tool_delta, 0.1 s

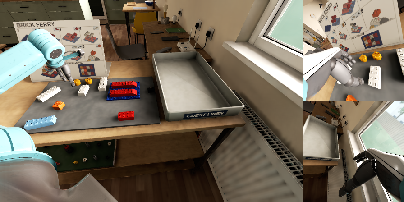R 284 77 132, 0 100 0, 56 0 83, 96, tips 15 -12 123, 21 106 124, 4 106 125. L -385 346 474, 1 100 1, 73 0 -69, 55, tips 15 -12 124, 21 -82 126, 4 -82 126. Base. Camera 427, 0 71 70, 100 0 0

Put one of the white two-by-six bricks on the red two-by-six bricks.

R500500500 L458467503500499485501t500501500i500500500m500500500 B500500500
